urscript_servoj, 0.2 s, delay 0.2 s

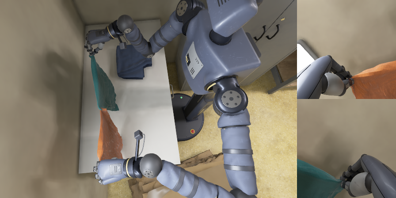R joints 33 6 -7 131 2 -96 12, 558 -191 1343, 50 3 -87, 87 -4 50, 0, tips 14 38 124, 22 50 126, 3 48 125, -13 47 122, -28 49 109. L joints 74 79 -68 119 45 -43 53, 586 325 1344, 50 -9 -86, -86 7 -50, 0, tips 23 -44 123, 23 -56 127, 6 -42 121, -12 -47 122, -28 -49 109. Torso joints 936. Base. Camera 391 344 2025, -6 -33 -94, -97 24 -2
servoj([0.5703, 0.1133, -0.1197, 2.2901, 0.0290, -1.6816, 0.2153]) # right
rq_move(255) # right
set_thumb([0.014, 0.038, 0.124]) # right
set_index([0.022, 0.050, 0.126]) # right
set_middle([0.003, 0.048, 0.125]) # right
set_ring([-0.013, 0.047, 0.122]) # right
set_little([-0.028, 0.049, 0.109]) # right
servoj([1.2883, 1.3791, -1.1842, 2.0780, 0.7772, -0.7540, 0.9274]) # left
rq_move(255) # left
set_thumb([0.023, -0.044, 0.123]) # left
set_index([0.023, -0.056, 0.127]) # left
set_middle([0.006, -0.042, 0.121]) # left
set_ring([-0.012, -0.047, 0.122]) # left
set_little([-0.028, -0.049, 0.109]) # left
set_torso([0.936])
set_base([0.000, 0.000, 0.0000])

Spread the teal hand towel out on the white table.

servoj([0.5684, 0.1161, -0.1189, 2.3076, 0.0301, -1.6923, 0.2174]) # right
rq_move(254) # right
set_thumb([0.021, 0.080, 0.099]) # right
set_index([0.018, 0.024, 0.112]) # right
set_middle([0.005, 0.036, 0.118]) # right
set_ring([-0.013, 0.048, 0.122]) # right
servoj([1.2890, 1.3919, -1.1811, 2.0954, 0.7744, -0.7565, 0.9356]) # left
set_thumb([0.022, -0.080, 0.100]) # left
set_index([0.018, -0.024, 0.112]) # left
set_middle([0.005, -0.039, 0.119]) # left
set_little([-0.028, -0.050, 0.109]) # left
set_base([-0.007, 0.000, -0.0045])
